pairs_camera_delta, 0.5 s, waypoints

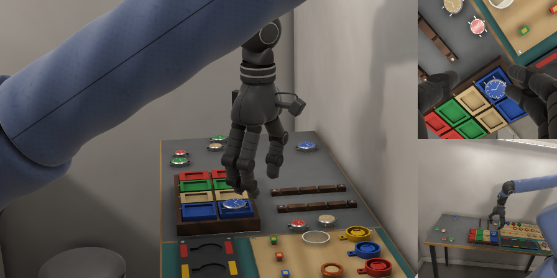R 87 68 1231, 3 94 34, -59 29 -76, 65, tips 0 -50 177, 15 37 178, -15 36 178. Base. Camera 550, -5 -95 -32

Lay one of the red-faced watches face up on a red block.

position x=+16 y=+0 z=-4 rotation rx=+0.2 ry=+19.9 rz=+7.0 grip=-19 thumb thumb_x=+0 thumb_y=+13 thumb_z=+0 index index_x=+0 index_y=-6 index_z=-1 middle middle_x=+0 middle_y=-5 middle_z=-1 | base forward=+0 left=+0 turn_left=+0.0
